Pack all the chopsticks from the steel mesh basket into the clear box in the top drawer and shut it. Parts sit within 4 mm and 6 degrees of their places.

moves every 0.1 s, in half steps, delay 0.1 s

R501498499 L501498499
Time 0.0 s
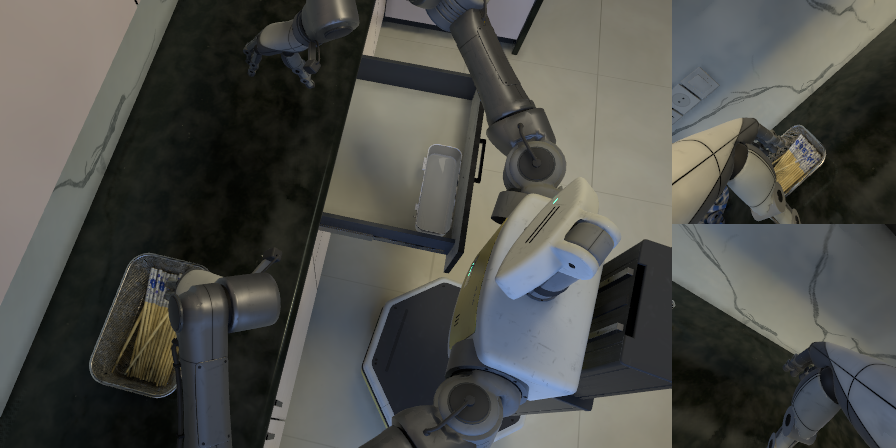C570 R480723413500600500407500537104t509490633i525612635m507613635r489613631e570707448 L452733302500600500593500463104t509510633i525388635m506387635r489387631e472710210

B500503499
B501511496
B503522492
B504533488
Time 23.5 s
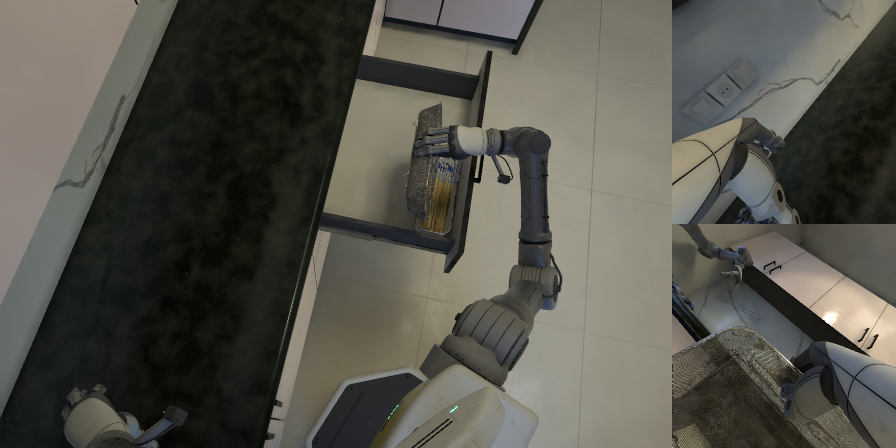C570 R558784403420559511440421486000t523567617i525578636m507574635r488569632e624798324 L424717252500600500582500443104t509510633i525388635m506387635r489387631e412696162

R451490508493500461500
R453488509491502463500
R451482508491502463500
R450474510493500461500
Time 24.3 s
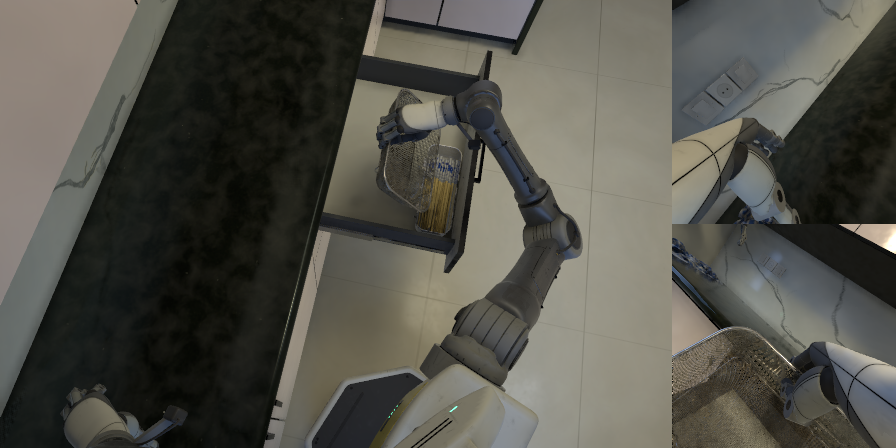C570 R541778407460592501409460492000t523567617i525578636m507574635r488569632e628776345 L424717252500600500582500443104t509510633i525388635m506387635r489387631e412696162

R446434505493502461500
R440436496493502464500
R426444477494500467500
R417454456495500472500
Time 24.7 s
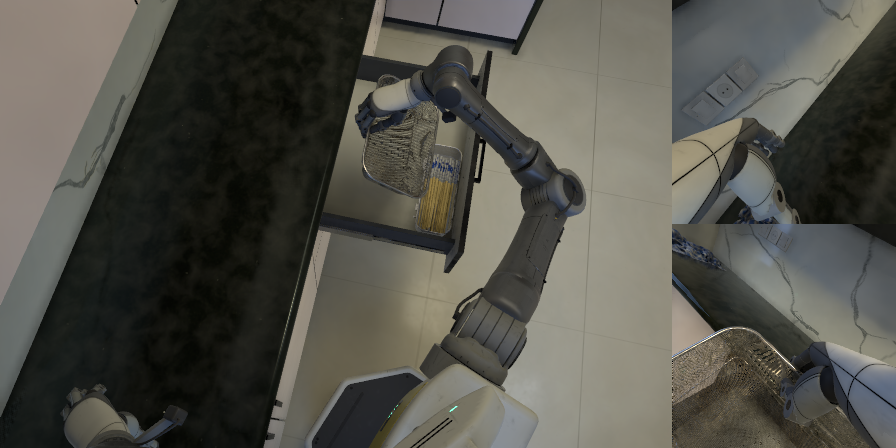C570 R530766408486599495401486494000t523567617i525578636m507574635r488569632e621754361 L424717252500600500582500443104t509510633i525388635m506387635r489387631e412696162

R413470436497502483500
R414484424498502492500
R415494418498500496500
R415494416
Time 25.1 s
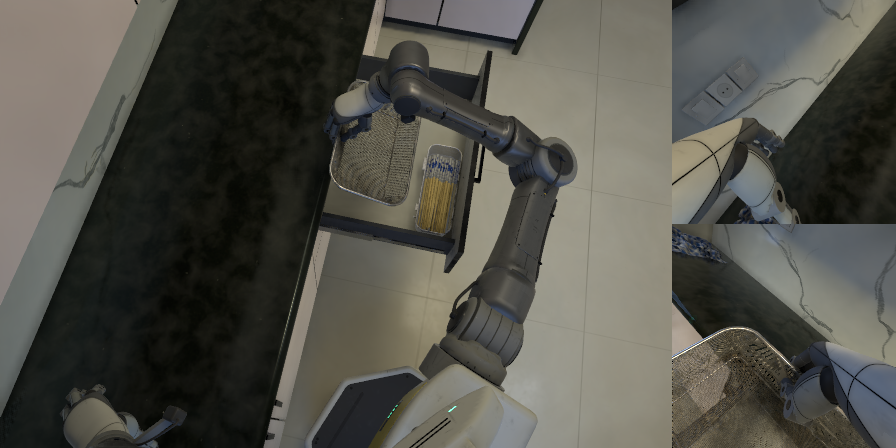C570 R514760397502600492400501495000t523567617i525578636m507574635r488569632e612740369 L424717252500600500582500443104t509510633i525388635m506387635r489387631e412696162

R413494414498500499500
R412494416498500499500
R410494415498500499500
R411494413497500498500
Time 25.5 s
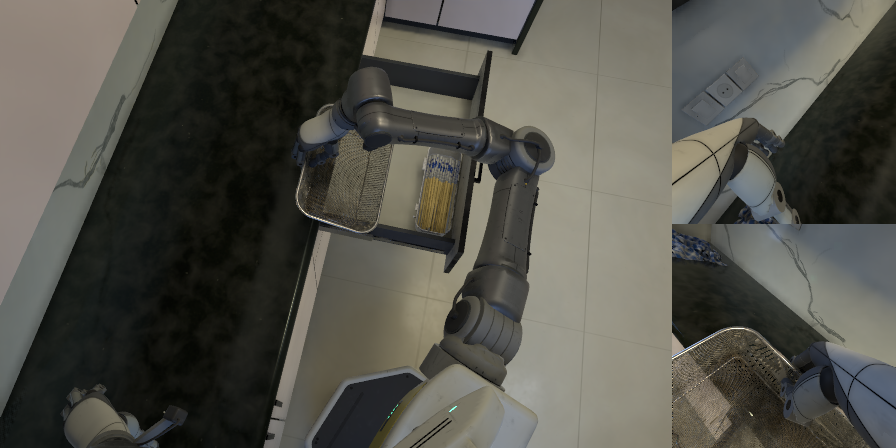C570 R494759379505600492400505496000t523567617i525578636m507574635r488569632e596740376 L424717252500600500582500443104t509510633i525388635m506387635r489387631e412696162

R413494414498498496500
R413494414499498497500
R415494416499500497500
R415494416498500496500
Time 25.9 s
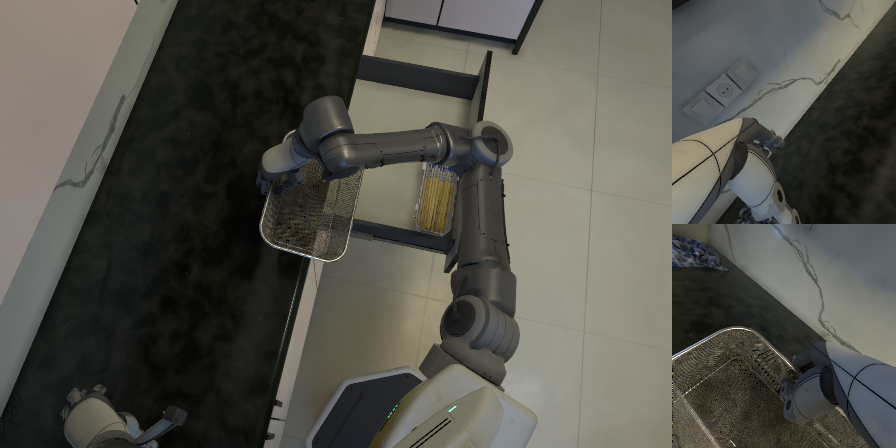C570 R479759364508599491400508496000t523567617i525578636m507574635r488569632e580742379 L424717252500600500582500443104t509510633i525388635m506387635r489387631e412695162

R415492418
R415494418498500496500
R415494418
R415494418499500497500
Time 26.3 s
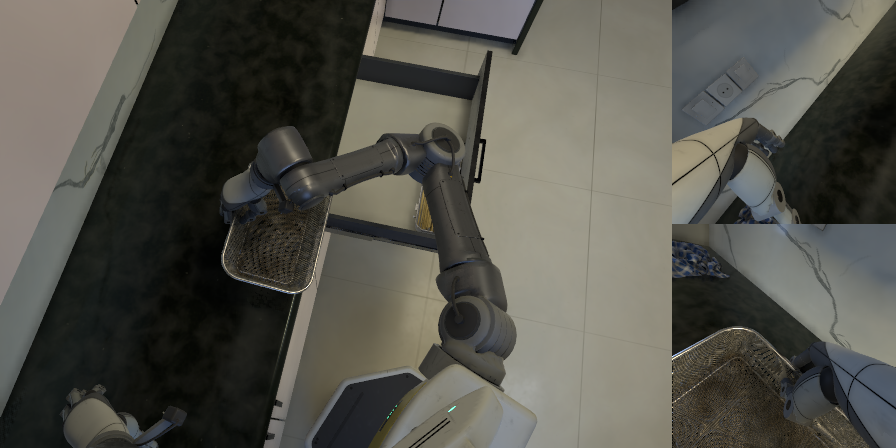C570 R459758345512599489401512496000t523567617i525578636m507574635r488569632e550744378 L424717252500600500582500443104t509510633i525388635m506387635r489387631e412695162

R417494419499500497500
R417494419498500496500
R417494419498500496500
R417494419498502496500
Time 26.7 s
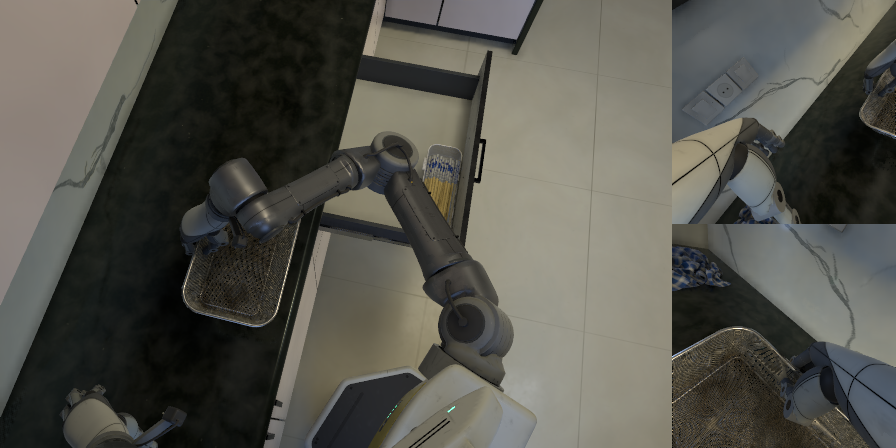C570 R443758331515598489401514496000t523567617i525578637m507574635r488569632e532744373 L424717251500600500582500443104t509510633i525388635m506387635r489387631e412695162

R417494419
R417494419499500497500
R417496422499500497500
R418498425498500496500
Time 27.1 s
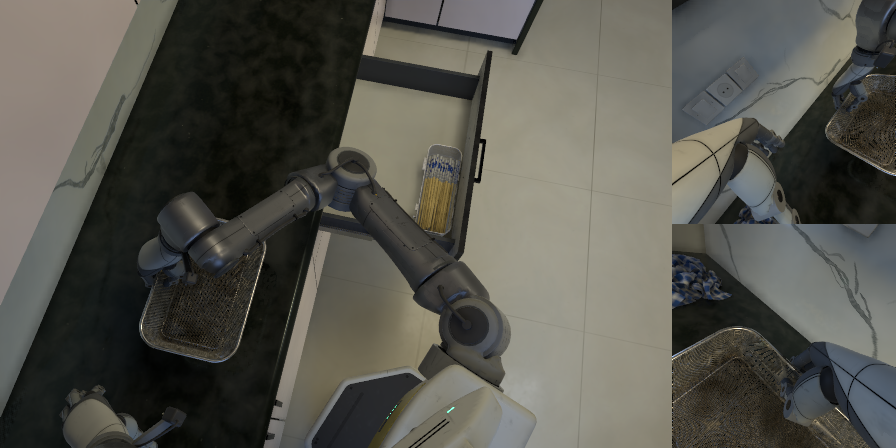C570 R426757314518598488402518496000t523567617i525578637m507574635r488569632e511741362 L424718251500600500582500443104t509510633i525388635m506387635r489387631e412695162

R420510436496500495500
R426524452497500491500
R438544477496502488500
R449554497496502485500
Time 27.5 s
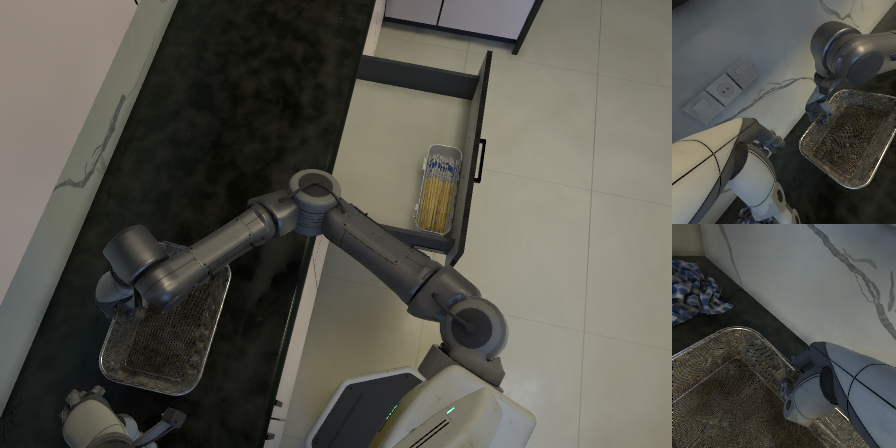C570 R409759301524596487403523496000t523567617i525578637m507574635r488569632e495737348 L424718251500600500582500443104t509510633i525388635m506387635r489387631e412695162

R461558507495500487500
R472552510495500489500
R484544509497500493500
R493534507498500496500
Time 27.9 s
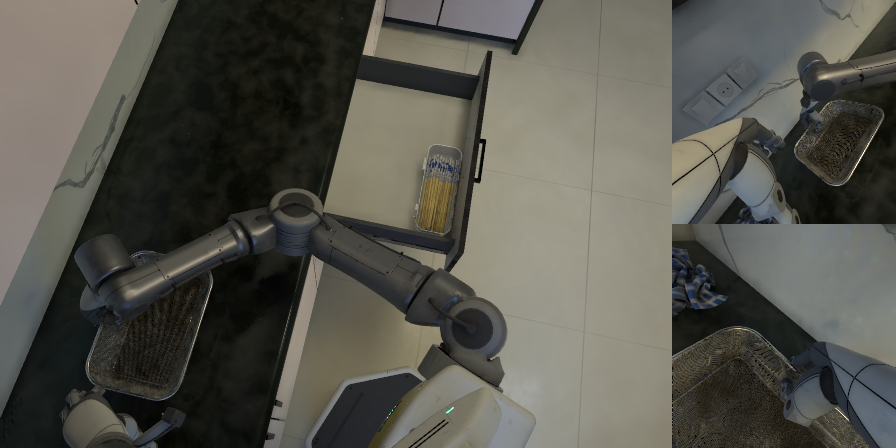C570 R400772300534592484406534496000t523567617i525578637m507574635r488569632e487739338 L424718251500600500582500443104t509510633i525388635m506387635r489387631e412695162

R498526503
R502522501
R503512502
hold
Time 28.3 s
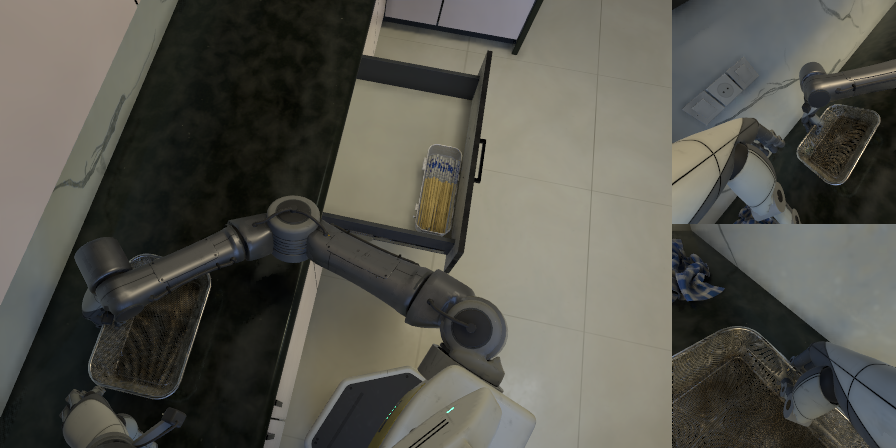C570 R399777301535592483406535495000t523567617i525578637m507574635r488569632e487742337 L424718251500600500582500443104t509510633i525388635m506387635r489387631e412695162

hold
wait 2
R504498501
R506498502
R505498503
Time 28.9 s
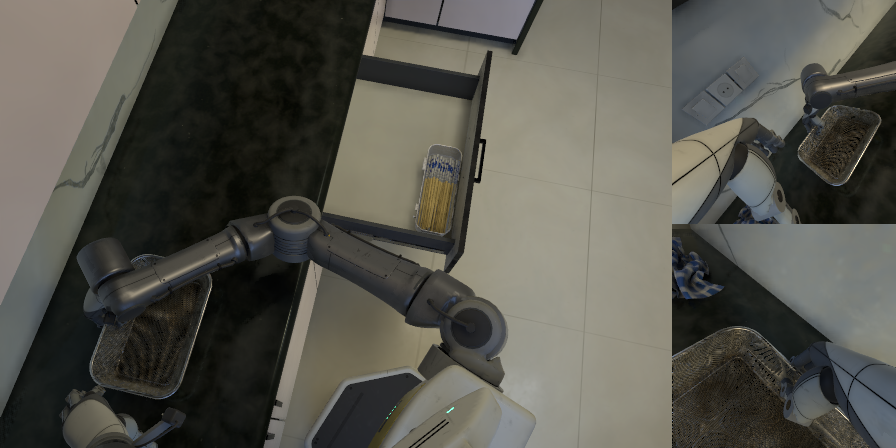C570 R399778301535592483406535495000t523567617i525578637m507574635r488569632e488742338 L424718251500600500582500443104t509510633i525388635m506387635r489387631e412695162

hold
hold
hold
Rt497486504i500510500m500509500r500508500
Rt496480509i499510500m500508499r501507499
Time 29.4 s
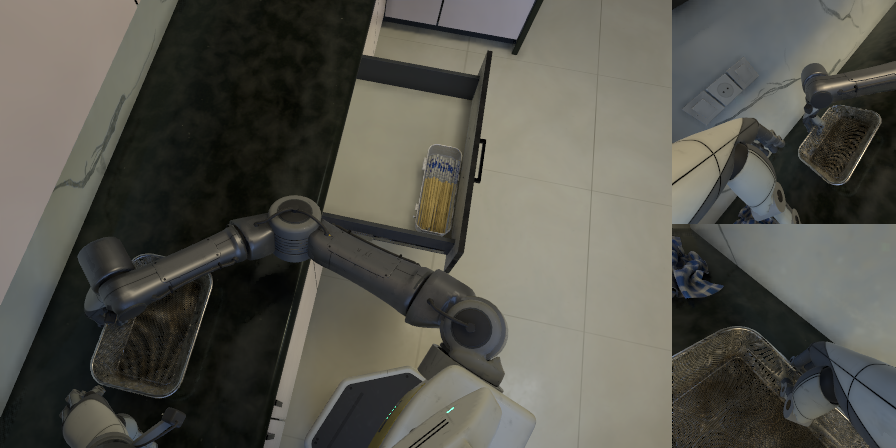C570 R399778301535592483406535495000t523566616i525579637m507575635r488571631e488742338 L424718251500600500582500443104t509510633i525388635m506387635r489387631e412695162

Rt495478510i498508499m499507499r501507499
R504500501t495477508i499505499m500507500r500509500
Rt497483506i500501499m500504501
Rt498488505i501499500m500502501r500505501
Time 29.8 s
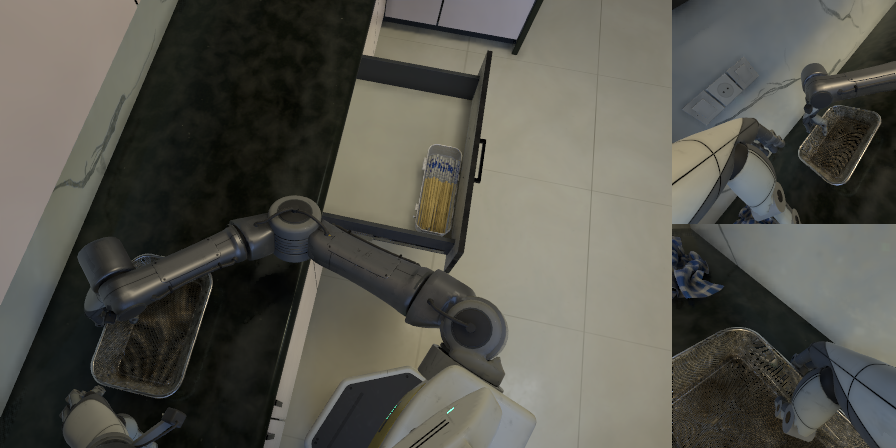C570 R399778301535592483406535495031t517540627i524589636m506584635r488581631e488742338 L424717251500600500582500443104t509510633i525388635m506387635r489387631e412695162

Rt498492504m500499500
Rt498492504m500499500
Rt499493503
hold
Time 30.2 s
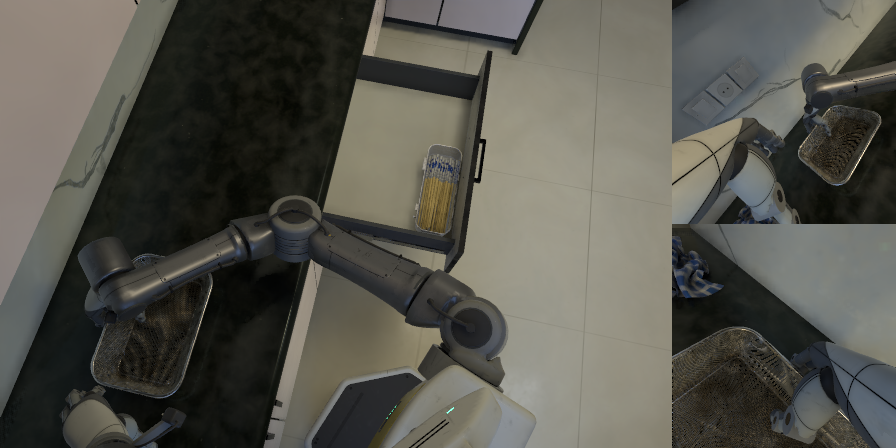C570 R399778301535592483406535495044t515526634i525587636m506584635r488584632e488742338 L424718251500600500582500443104t509510633i525388635m506387635r489387631e412695162

hold
R489480502
R477460506
R470440509
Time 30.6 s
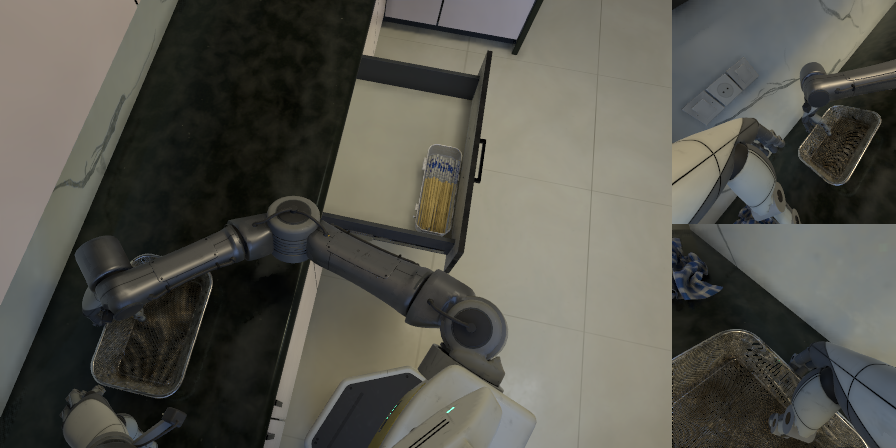C570 R396774302535592483407535495046t514524634i525587636m506584635r488584632e486739336 L424717251500600500582500443104t509510633i525388635m506387635r489387631e412695162

R477430509
R508418503
R541416504502502504500
R574436523503502507500
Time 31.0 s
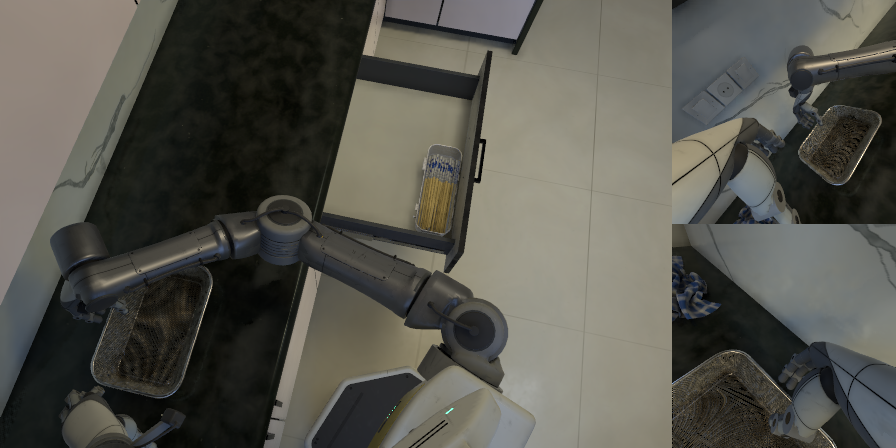C570 R396759303534592483406534496046t514524634i525587636m506584635r488584632e485730336 L424718251500600500582500443104t509510633i525388635m506387635r489387631e412695162

R592468546503504509500
R600496563504504512500
R600508570504504515500
R600514570504504515500e600536585
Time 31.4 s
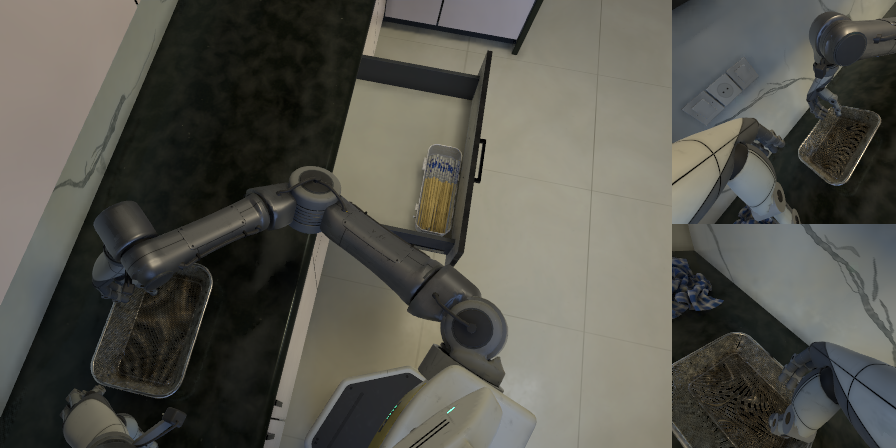C570 R412756312526595485404527499046t514524634i525587636m506584635r488584632e496735350 L424717251500600500582500443104t509510633i525388635m506387635r489387631e412695162

R598514569505506513500e604532575
R598514569505506513500
R598516569504504512500
R599514572504504512500
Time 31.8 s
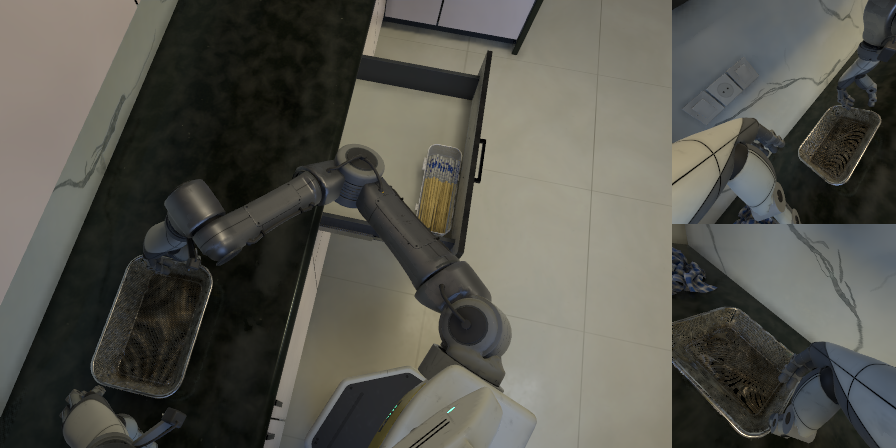C570 R431759326515598489401515504046t514524634i525587636m506584635r488584632e518742366 L424717251500600500582500443104t509510633i525388635m506387635r489387631e412695162

R600516570505504513500
R600516570505504513500
R598516569505504513500
R598514569505504513500
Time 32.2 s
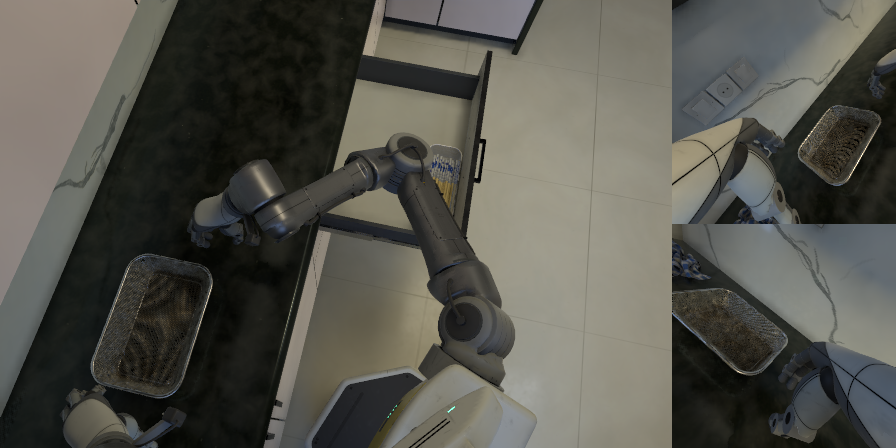C570 R453762343503600492400503507046t514524634i525587636m506584635r488584632e551749377 L424717251500600500582500443104t509510633i525388635m506387635r489387631e412696162

R598514569505506513500
R597514568505506513500
R597514568505504513500
R595514567505504513500
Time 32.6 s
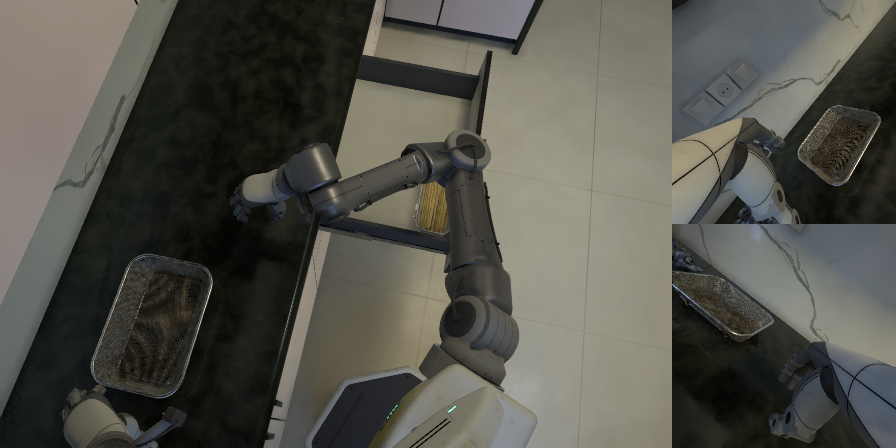C570 R470765356493600496401494511046t514524634i525587636m506584635r488584632e574750378 L424717252500600500582500443104t509510633i525388635m506387635r489387631e412696162

R595514567505504513500e642488468
R594516564507504512500e633486460
R595518562505504511500e622488452
R598522559503504507500
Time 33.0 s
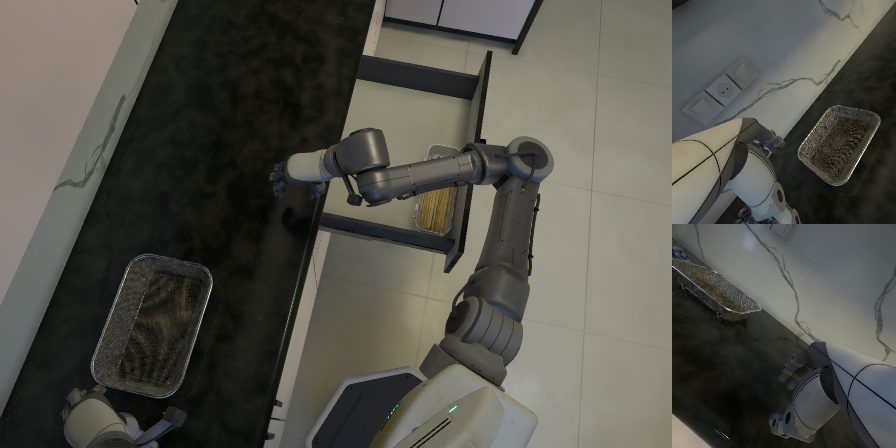C570 R491768371482598500402482513046t514524634i525587636m506584635r488584632e610746369 L424717252500600500582500443104t509510633i525388635m506387635r489387631e412696162

R599528557503504502500
R599532553
R598534547502500494500e568518450
R600538541500498490500e559516453
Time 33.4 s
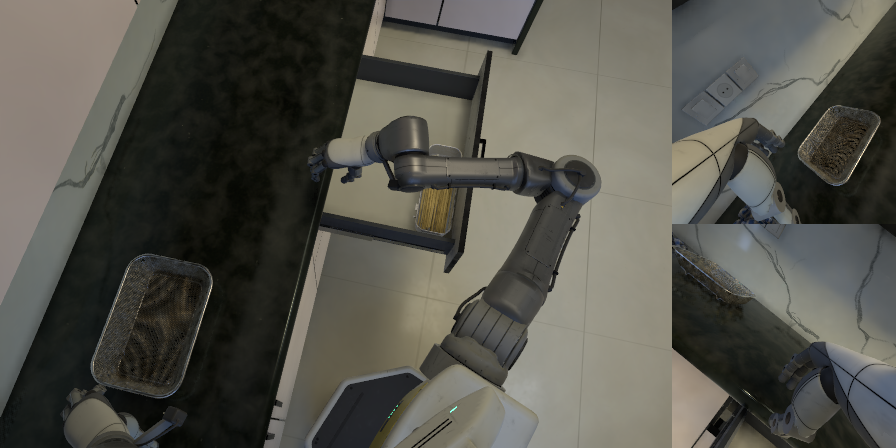C570 R511774383481598502403480514046t514524634i525587636m506584635r488584632e629747357 L424717252500600500582500443104t509510633i525388635m506387635r489387631e412696162

R601544537500498486500
R600546534498498482500
R600548531497498479500
R598548530497496479500
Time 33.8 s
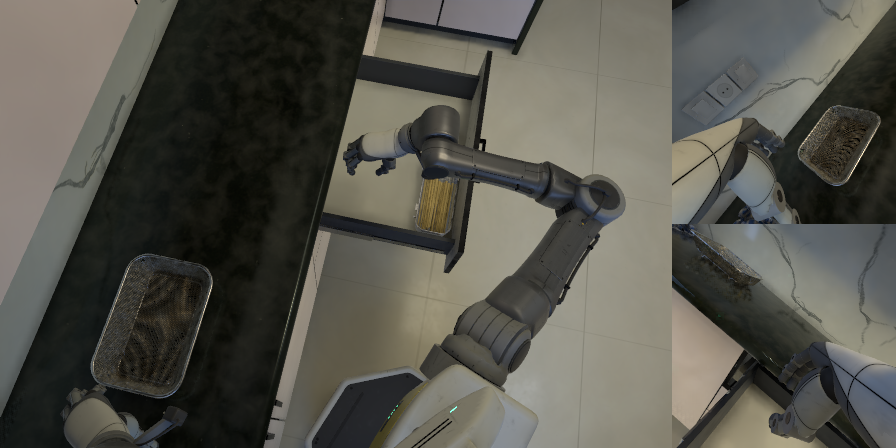C570 R529782390489599502401489512046t514524634i525587636m506584635r488584632e637748351 L424717252500600500582500443104t509510633i525388635m506387635r489387631e412696162

R599548529497496479500
R599548529497496479500
R599548529496496481500
R591544526496496481500
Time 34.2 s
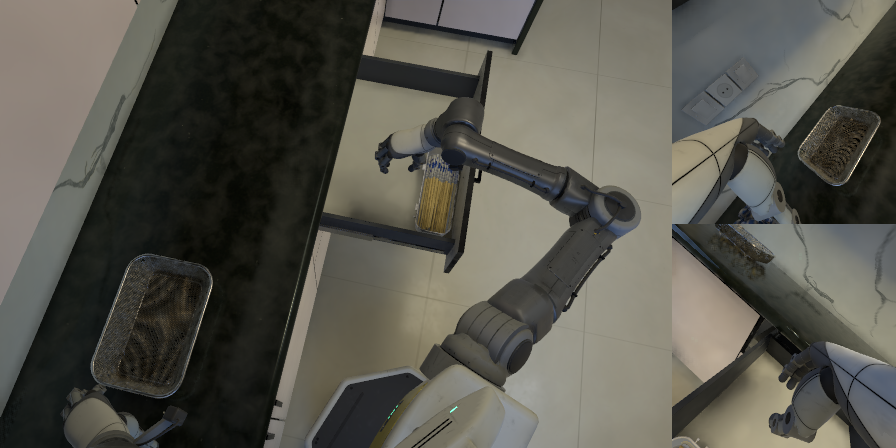C570 R552793397503600500400503509046t514524634i525587636m506584635r488584632e644748343 L424717252500600500582500443104t509510633i525388635m506387635r489387631e412696162

R579540522497498483500
R562532515497498486500
R542522509500498490500
R522510503
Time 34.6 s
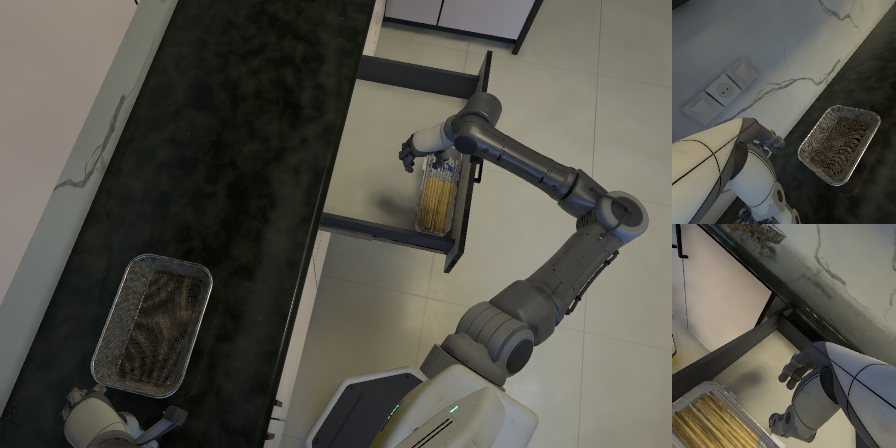C570 R565799401512599499401512507046t514524634i525587636m506584635r488584632e646748341 L424717252500600500582500443104t509510633i525388635m506387635r489387631e412696162

hold
hold
R501498498
R501502498t500501500i500498500m500498500r500498500
R501520498t501504500i500495500m500495500r500494500
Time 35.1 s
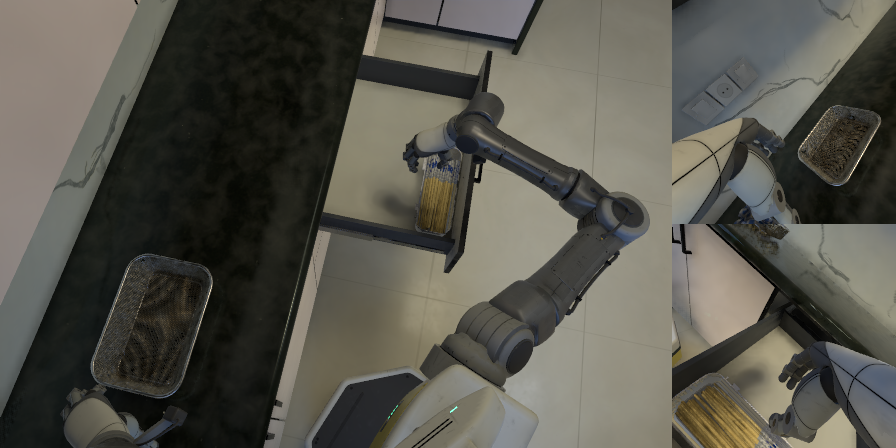C570 R567800401513599499401513507045t514524634i525587636m506584635r488584632e646748341 L424717252500600500582500443104t509510633i525388635m506387635r489387631e412696162

R503544499i500492500m500492500r500491500
R503568502t501503500i500490500m500490500r500490500
R505582503t500503500i500489500m500489500r500494500
R503580502i500494500m500495500r500495500
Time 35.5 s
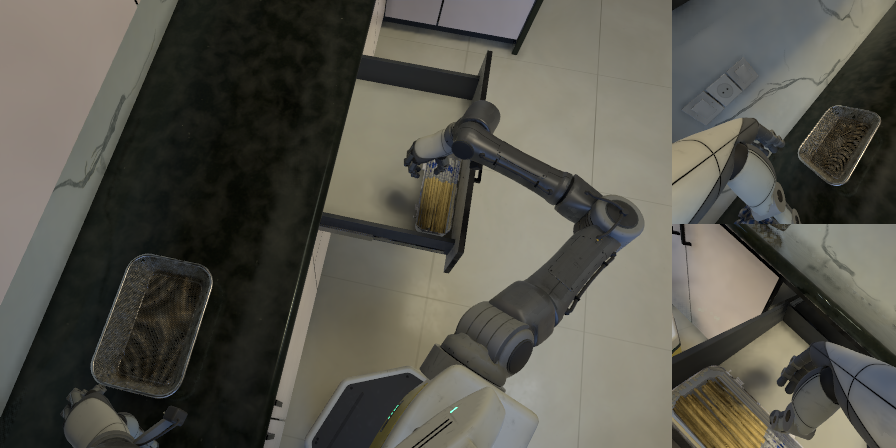C570 R567811402513599499401514507031t515528634i525577636m506574635r488573632e645751340 L424717252500600500582500443104t509510633i525388635m506387635r489387631e412696162

R503568499t500503500i500494500m500496500
R501554498t500499500i500498500m500499500
R501548498t500506498i500494498m500497499
R501542498t500501500i500498500m500499500
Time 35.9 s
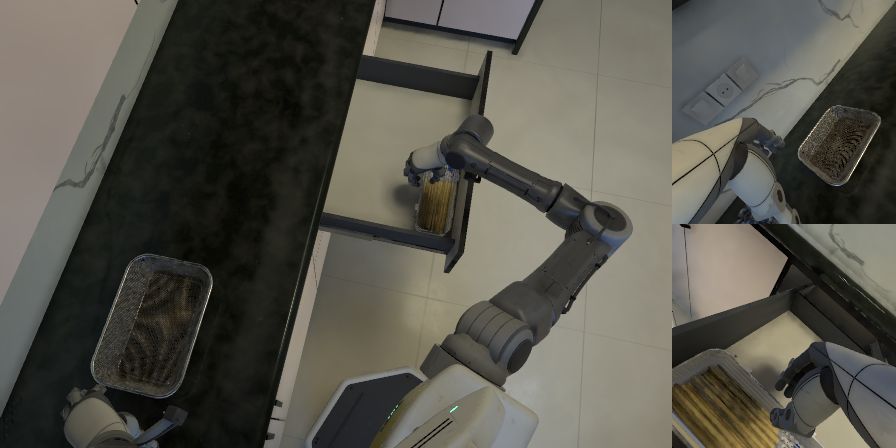C570 R568826403513599499401513507022t515531634i525569635m506569635r488570632e643760339 L424717252500600500582500443104t509510633i525388635m506387635r489387631e412696162

R501536498t500501500i500498500
R501518498t500507498i499496499m500498499
R499504497t500501501i500501500m500501500
Rt500499501
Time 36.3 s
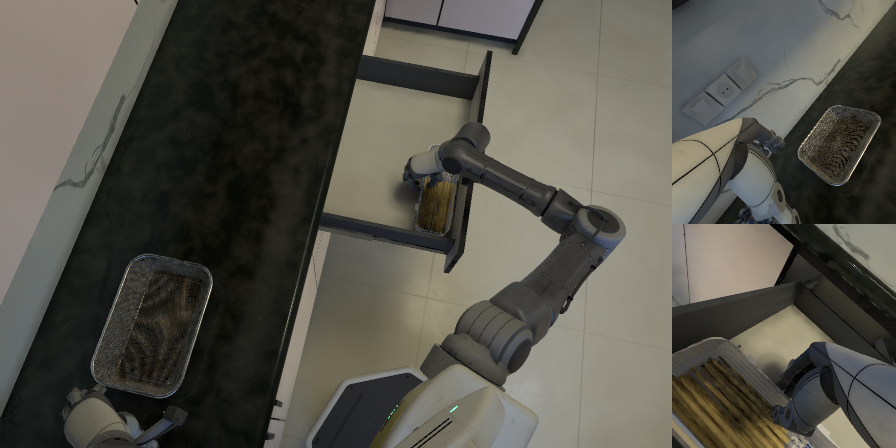C570 R568831403513599499401513507014t516536633i524565635m506567635r488570632e642762339 L424717252500600500582500443104t509510633i525388635m506387635r489387631e412696162

hold
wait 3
R498496496
hold
R499498497
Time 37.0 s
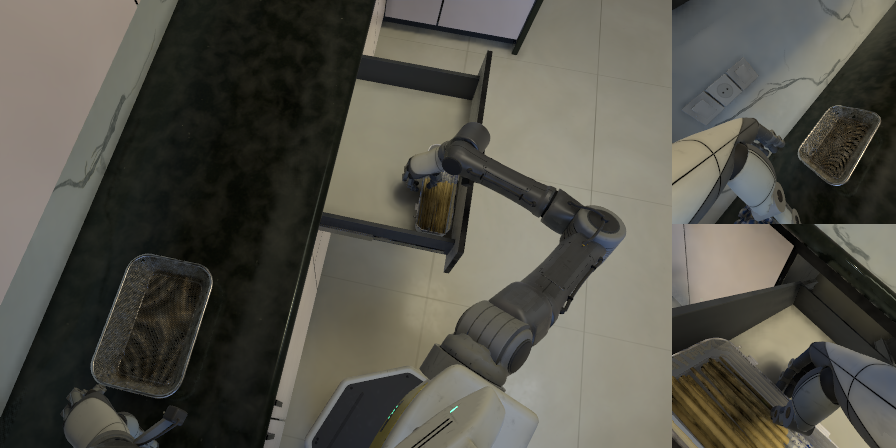C570 R568831402513599499401513507020t516533634i525569635m506569635r488570632e642762339 L424717252500600500582500443104t509510633i525388635m506387635r489387631e412696162

hold
R501498498
Rt501503500i500496500m500497500r500495500
Rt501505500i500495500m500495500r500494500
Ri500495500m500495500r500494499
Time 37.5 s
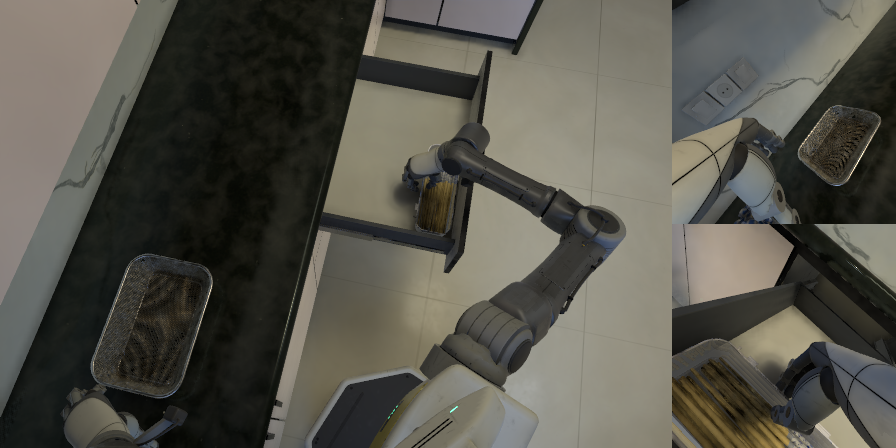C570 R568831402513599499401513507016t516534634i525566636m506567635r488567632e642763339 L424717252500600500582500443104t509510633i525388635m506387635r489387631e412696162

Rt501504500i500495500m500495500r500494499
Rt501504500i500495500m500495500r500494500
Rt501504500i500494500m500495500
Rt501504500i500499500m500495500r500495500
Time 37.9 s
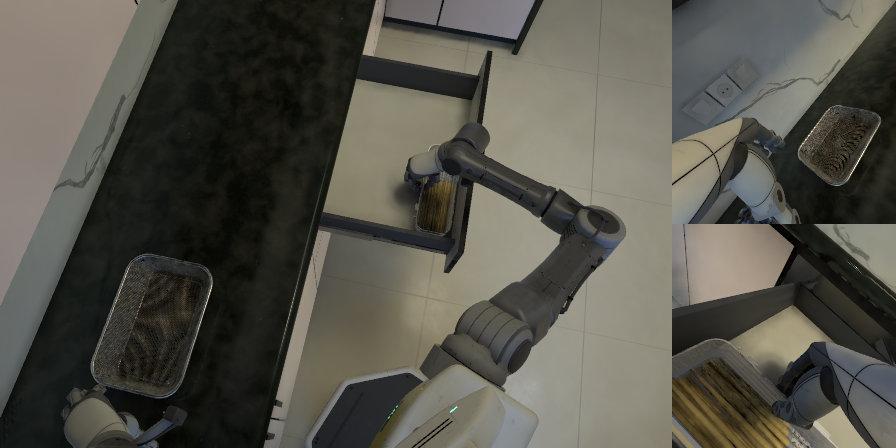C570 R568831402513599499401513507003t517541634i525560636m506560635r488559632e642763339 L424717252500600500582500443104t509510633i525388635m506387635r489387631e412696162

Rt501504500m500495500
R498496499501500503500t500503498i499495498m500500499r500496500
R493490500502500508500t501509496i499491497m500499498
R488484499503500517500t501515494i498489496m500497497
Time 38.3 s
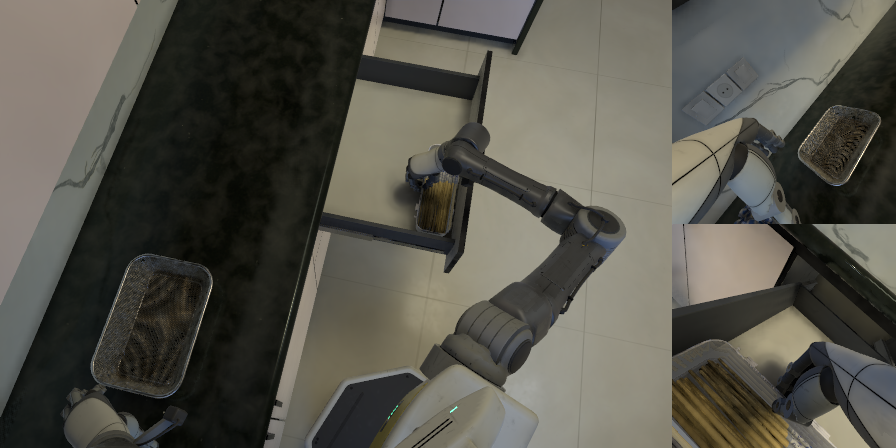C570 R567831403511599499401511507000t517542634i525558635m506557635r488554632e642763338 L424717252500600500582500443104t509510633i525388635m506387635r489387631e412696162

R490476500506500526500t501516494
R496474499508500532500t501516494r500496498
R502472497508500534500t501515494
R508474496508500534500t501515494
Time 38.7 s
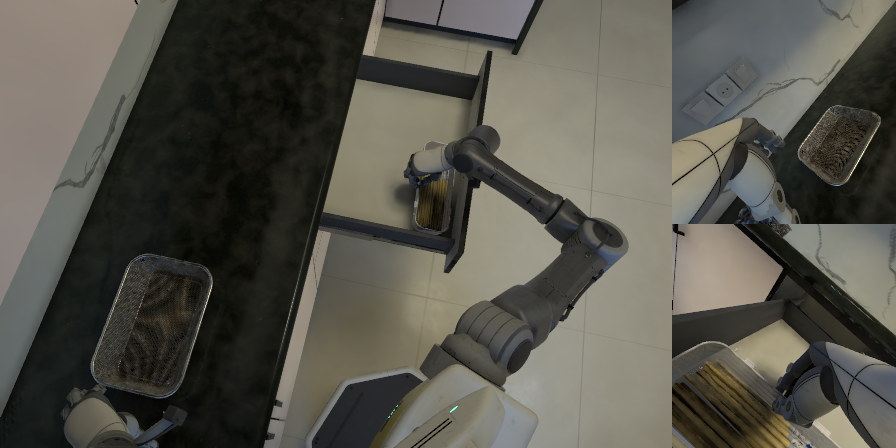C570 R565827403493600503400493507000t517542634i525558635m507557634r488554632e644767334 L424717252500600500582500443104t509510633i525388635m506387635r489387631e412696162

R509476497508500534500t501515495
R509482497507500529500t501515495
Rt501515495r501498499e501514484
R498500499499500497500t501515494
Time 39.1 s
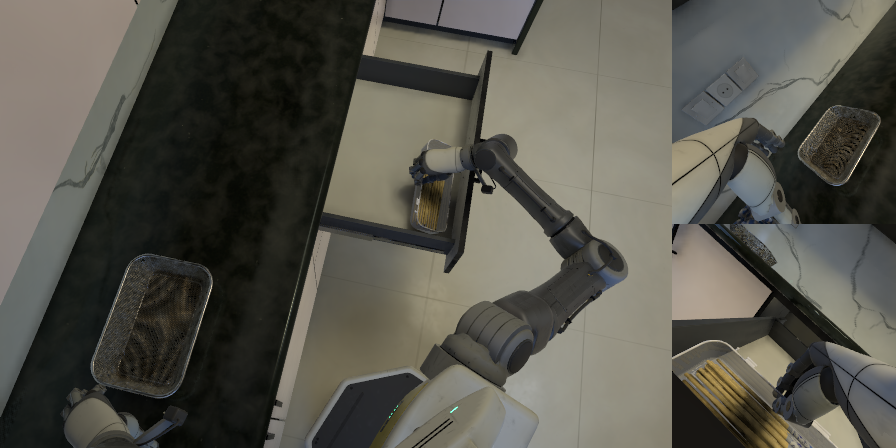C570 R566823403472595509405471506000t517542634i525558635m507557634r488553631e646774325 L424717252500600500582500443104t509510633i525388635m506387635r489387631e412696162

R493510500496500478500t501515494
R490516500492500468500t501515494
R491518499491500463500t501515494
R497520498493500464500t501515495
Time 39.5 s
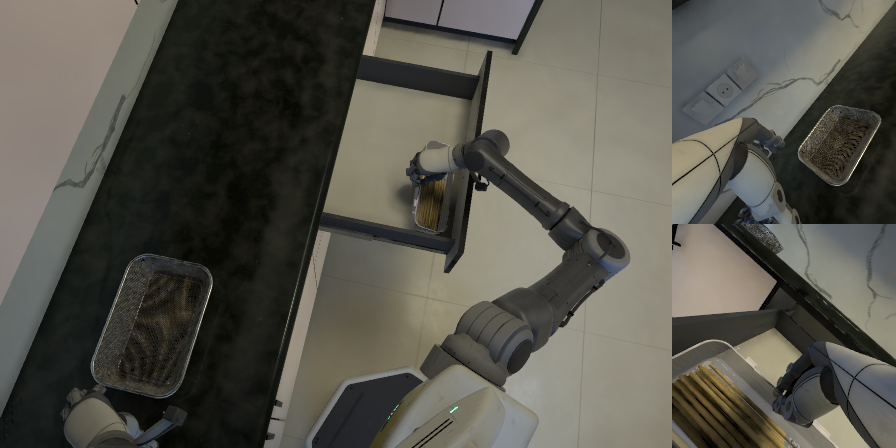C570 R565827403490599504401490507000t517543634i525558635m507557634r489554631e645768332 L424717252500600500582500443104t509510633i525388635m506387635r489387631e412696162

R502522497493500464500t501515495
R504520498492500466500t501515495
R498514499492500466500t501515494
R491508499493500464500t501515494
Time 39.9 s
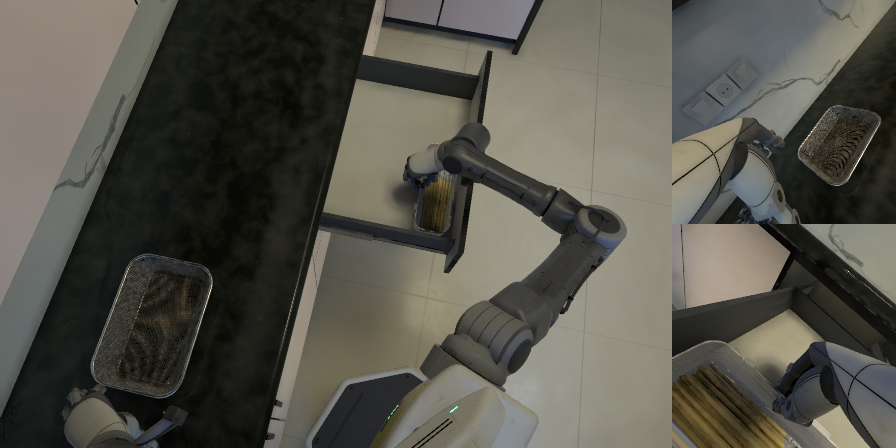C570 R566831403512599499401512507000t517543634i525558635m507557634r489554631e642762339 L424717252500600500582500443104t509510633i525388635m506387635r489387631e412696162

R484504502493500464500t500515494
R482504502492500466500t501515494
R482506502492500466500t501516494i499492497m500499500
R483508503492500466500t501516494
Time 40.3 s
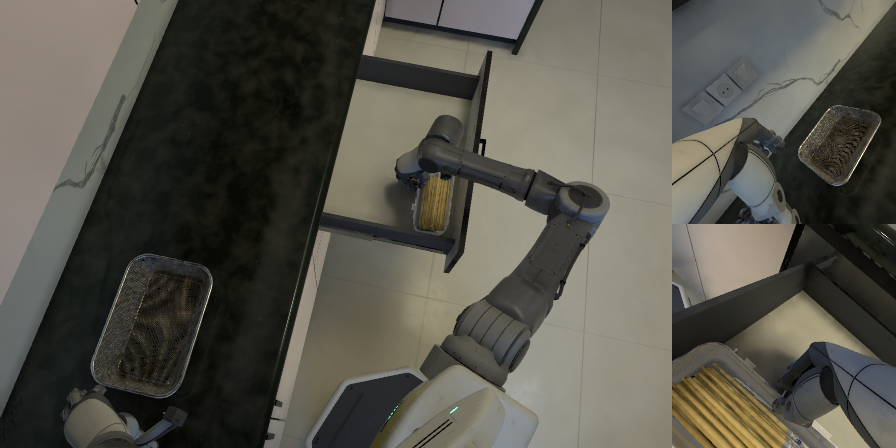C570 R564832403537593493407537505000t517542634i525558635m507556634r489553631e634757350 L424717252500600500582500443104t509510633i525388635m506387635r489387631e412696162

R483508503492500466500t501516494
R489506502495500472500t501516494
R494504501t501516494m499498499
R504500498501500506500t501516494
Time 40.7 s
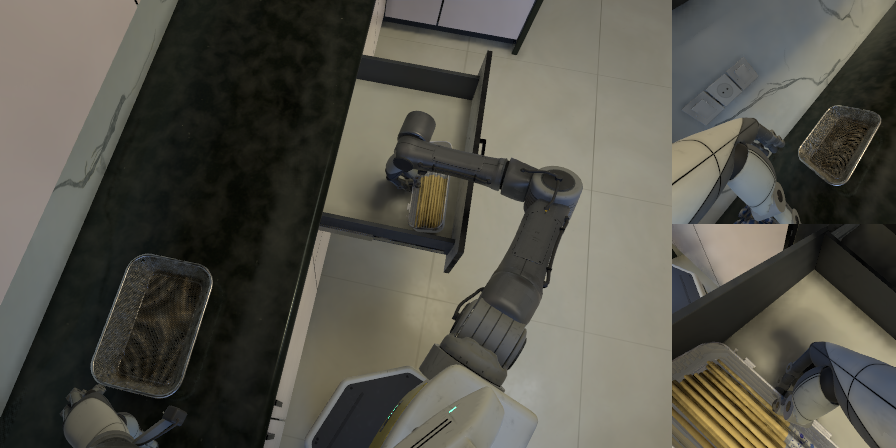C570 R562833404556582489418557503000t517542634i525558635m507556634r489553631e622757359 L424718252500600500582500443104t509510633i525388635m506387635r489387631e412696162

R513494495506500523500t501516494
R519490493508500534500t501516494
R520490492510500538500t501516494
R520492492509500540500t501516494
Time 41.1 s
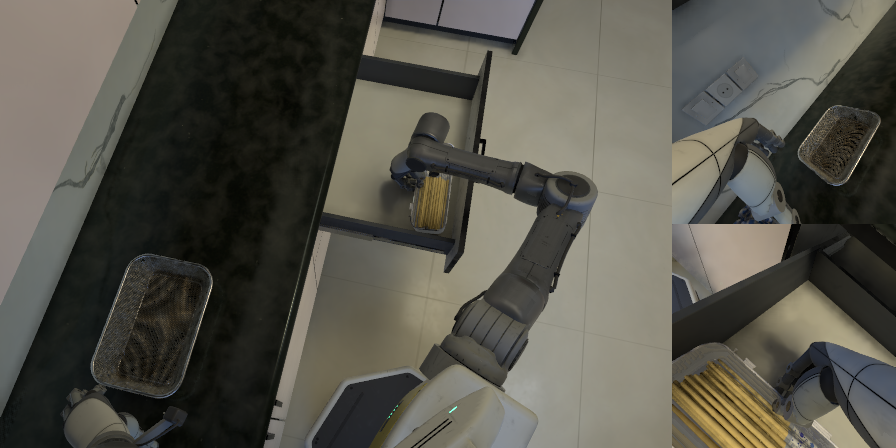C570 R564832403539592493408540506000t517542634i525558635m506556634r489553631e632755353 L424717252500600500582500443104t509510633i525388635m506387635r489387631e412696162

R520494492509500540500t501516494
R522494493508500534500t501516494
R522494493506500523500t500516494
R517496497504500515500t500516494
